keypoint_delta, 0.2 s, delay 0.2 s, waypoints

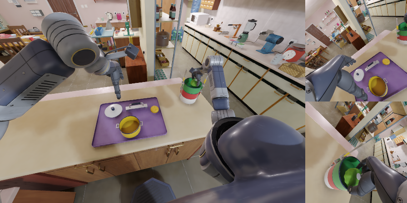R 321 459 630, 17 99 2, -18 1 98, 37, tips 16 10 125, 15 81 126, 7 43 68, -10 41 61, -22 40 55. L -136 264 334, 5 100 6, 13 5 -99, 96, tips 15 12 123, 21 -106 124, 4 -106 125, -13 -107 122, -28 -104 102. Base. Camera 680, 0 73 68, 100 0 0

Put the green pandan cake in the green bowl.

R504501533498501517503500488t499503500i500497500m500500500r500499500l500500500 L500500499501500501501499501 B500501500
